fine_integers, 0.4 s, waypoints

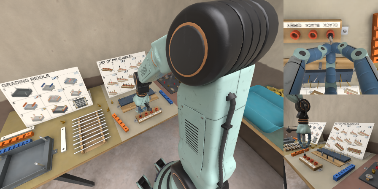R 354 -81 97, 2 3 -100, 65 76 4, 0, tips 0 -6 146, 7 4 146, -7 4 146. Base. Camera 39 160 638, 56 -44 -71, -62 -79 0
35419,-8111,9683,10770,29398,589,0,0,-637,14601,666,387,14647,-698,407,14632,0,0,0

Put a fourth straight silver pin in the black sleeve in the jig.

35452,-8184,7761,10771,29389,587,0,0,-176,14349,20,55,14275,-62,45,14264,-4,1,0
